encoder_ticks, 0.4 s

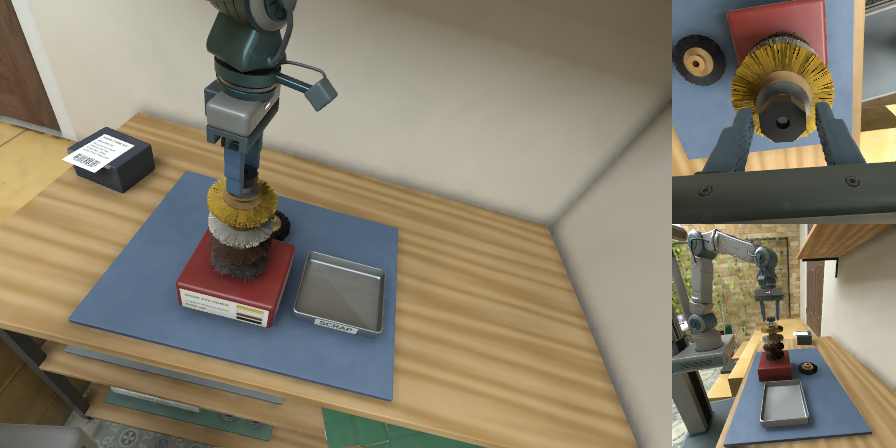R joints 21 13 -16 100 4 68 -116, 436 -262 291, -1 0 -100, -98 22 1, 49. Torso joints 503. Camera 51 -317 605, 70 -16 -70, -1 -98 22
2292,2201,1868,3183,2090,2818,731,49,503

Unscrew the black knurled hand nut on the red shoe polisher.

2233,2205,1795,3186,2115,2817,1296,49,503
